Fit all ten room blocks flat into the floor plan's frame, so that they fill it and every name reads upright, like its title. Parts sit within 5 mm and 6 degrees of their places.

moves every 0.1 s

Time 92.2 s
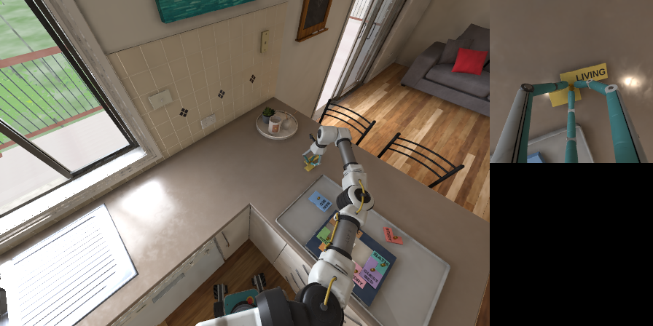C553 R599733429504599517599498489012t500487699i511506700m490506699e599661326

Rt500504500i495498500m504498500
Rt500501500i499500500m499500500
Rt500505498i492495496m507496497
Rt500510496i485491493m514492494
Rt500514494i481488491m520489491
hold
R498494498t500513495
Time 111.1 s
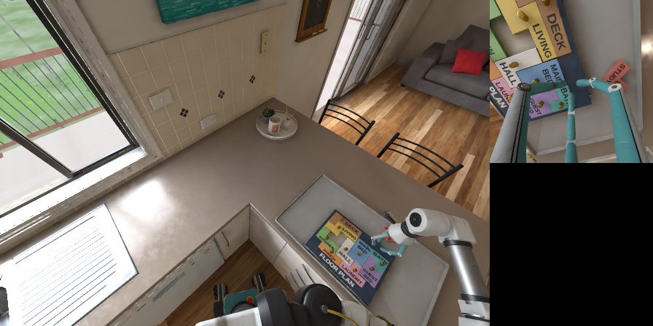C553 R651723306501600500599499490024t500482699i516509700m484509699e636657217

R567498525500503501500e511499540
R563499524500503500500e511499544
R551501519
R537504514
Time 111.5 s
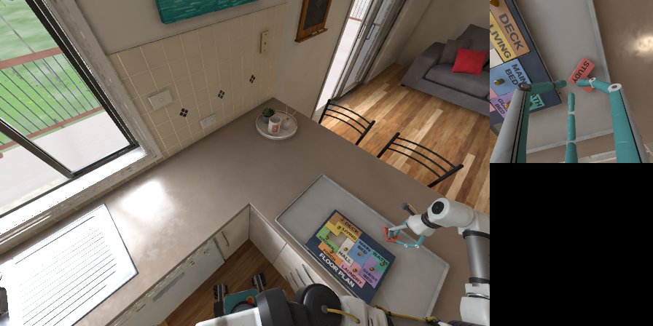C553 R671724314499600499599501487024t500482699i516509700m484509699e639657230

R520506507501501499500
R509505503
R502503501
hold
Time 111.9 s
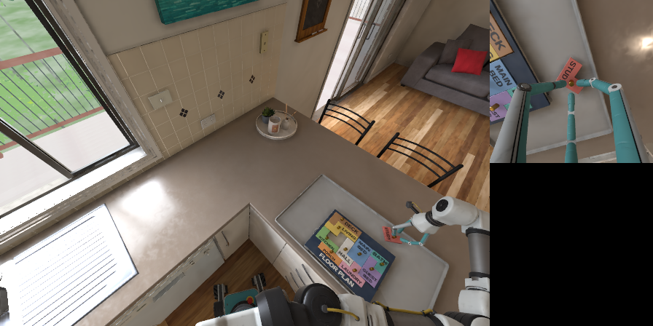C553 R677726316500600500599500486024t500482699i516509700m484509699e639657233

hold
hold
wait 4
R499499498
hold
